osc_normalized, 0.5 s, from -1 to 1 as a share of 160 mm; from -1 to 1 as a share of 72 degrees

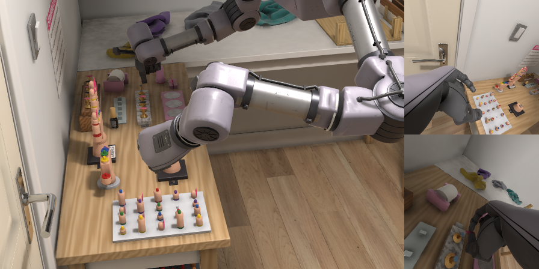R 298 -599 56, 0 0 -100, -34 -94 1, 0, tips 15 36 108, 22 55 109, 5 44 68, -12 41 60, -27 39 55. L 440 312 310, -29 -67 -69, -96 25 16, 24, tips 15 -20 125, 23 -73 125, 5 -43 74, -11 -40 66, -27 -38 59. Base. Camera 675 1431 949, -24 -85 -47, -96 29 -5

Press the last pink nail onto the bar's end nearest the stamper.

[0.071, -0.006, -0.076, 0.005, -0.004, -0.031, 0.99, 0.000, 0.000, 0.000, 0.000, 0.000, 0.000, 0.000, 0.000, 0.000, 0.000, 0.000, 0.000, 0.000, 0.000, 0.000, 0.000, 0.000, 0.000, 0.000, 0.000, 0.000, 0.51, 0.000, 0.000, 0.000, 0.000, 0.000, 0.000, 0.000, 0.000, 0.000, 0.000, 0.000, 0.000, 0.000, 0.000, 0.000, 0.000, 0.000, 0.000]
